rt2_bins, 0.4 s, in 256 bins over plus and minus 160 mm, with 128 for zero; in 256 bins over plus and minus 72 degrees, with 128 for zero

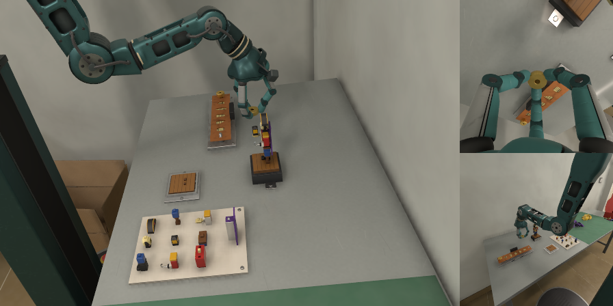R 485 66 91, 0 0 -100, -100 -3 0, 24, tips 0 -19 151, 19 11 152, -17 10 152. Base. Camera 417 -852 622, -1 81 -58, 99 -8 -12

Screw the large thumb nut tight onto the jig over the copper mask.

0 128 128 128 128 128 128 239 128 128 128 128 128 128 128 129 129 63 128 128
